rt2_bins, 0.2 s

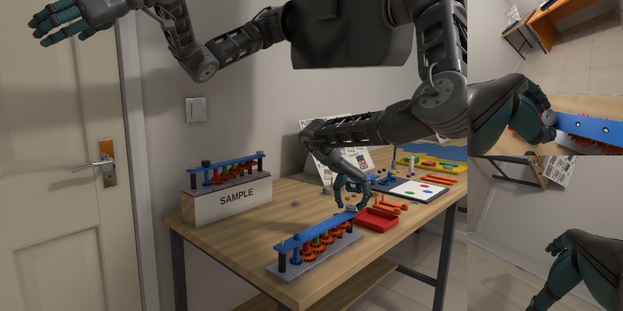R 744 -135 534, 53 -72 -44, 75 64 -15, 96, tips 15 -12 123, 21 106 124, 4 106 125, -13 107 122. L 121 126 96, 0 -1 -100, 64 -76 0, 34, tips 15 -22 124, 23 -72 126, 6 -71 125, -10 -40 65. Base. Camera 923 579 451, -62 -75 -23, -77 64 -2

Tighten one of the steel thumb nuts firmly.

0 128 128 128 128 128 128 0 128 128 128 128 128 128 128 128 128 128 128 128 128 128 128 128 128 128 163 128 128 128 128 128 128 128 128 128 128 128 128 128 128 128
